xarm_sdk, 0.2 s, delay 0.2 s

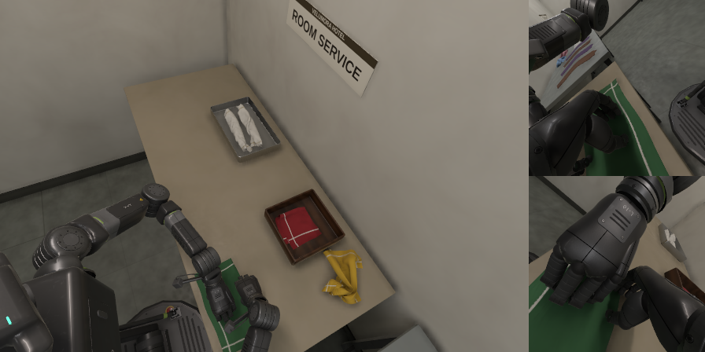R 423 20 820, 0 2 -100, -5 100 2, 37, tips 15 21 124, 21 73 125, 4 73 125, -13 74 122, -28 76 109. L 326 14 821, 0 -3 -100, -5 100 -3, 38, tips 15 -20 125, 21 -73 125, 4 -73 125, -13 -74 121, -27 -75 110. Base. Camera 341 -154 1875, 28 49 -82, 92 -39 8
right.set_servo_cartesian([423.1, 19.8, 820.4, 178.9, 0.0, -176.9])
right.set_gripper_position(330)
right.move_thumb(15.3, 21.0, 124.4)
right.move_index(20.9, 73.2, 125.0)
right.move_middle(4.2, 73.3, 125.0)
right.move_ring(-12.6, 74.4, 121.8)
right.move_little(-27.7, 76.3, 109.0)
left.set_servo_cartesian([325.7, 13.9, 820.8, -178.4, -0.1, -176.9])
left.set_gripper_position(339)
left.move_thumb(14.8, -19.9, 124.9)
left.move_index(21.2, -72.9, 125.4)
left.move_middle(3.7, -73.5, 125.5)
left.move_ring(-12.5, -73.7, 121.3)
left.move_little(-27.3, -75.5, 109.6)
base.move(0.0, 0.0, 0.0)

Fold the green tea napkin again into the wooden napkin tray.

right.set_servo_cartesian([423.4, 19.4, 817.4, 179.0, 0.0, -176.9])
right.set_gripper_position(331)
right.move_thumb(15.3, 21.2, 124.3)
right.move_index(20.9, 72.7, 125.1)
right.move_middle(4.2, 73.1, 124.6)
right.move_ring(-12.7, 74.2, 121.7)
right.move_little(-27.7, 76.1, 109.0)
left.set_servo_cartesian([325.4, 14.1, 817.5, -178.3, -0.1, -176.9])
left.set_gripper_position(343)
left.move_thumb(15.2, -19.3, 124.7)
left.move_index(21.1, -72.2, 125.3)
left.move_middle(3.7, -72.6, 125.4)
left.move_ring(-12.5, -73.1, 121.2)
left.move_little(-27.4, -75.0, 109.6)
